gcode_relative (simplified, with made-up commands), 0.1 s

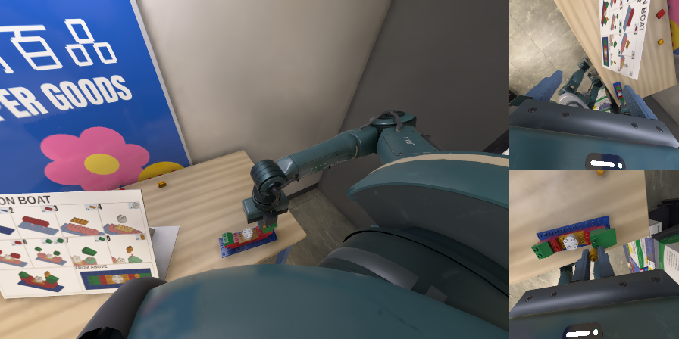R 291 -203 105, 1 -1 -100, -26 -97 1, 15. L 355 268 522, 0 1 -100, 65 -76 -1, 110. Base. Head -33 45. Camera 98 -44 580, 60 -39 -70, -54 -84 0

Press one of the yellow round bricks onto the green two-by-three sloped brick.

T1 G91 G1 X0.0 Y0.0 Z0.0 A0.0 B0.0 C0.0 S0.0
